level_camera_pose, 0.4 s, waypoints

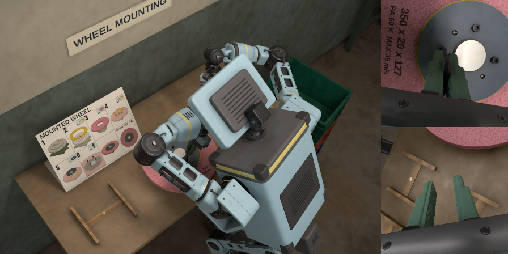R 197 1530 1253, 4 84 -54, -97 16 17, 24. L 96 1572 1000, -29 93 -23, -64 0 77, 6. Base. Camera 1733, 5 81 58, 100 -6 0
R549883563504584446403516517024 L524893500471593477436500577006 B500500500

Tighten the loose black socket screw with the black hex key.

L524893501471593477436500577000
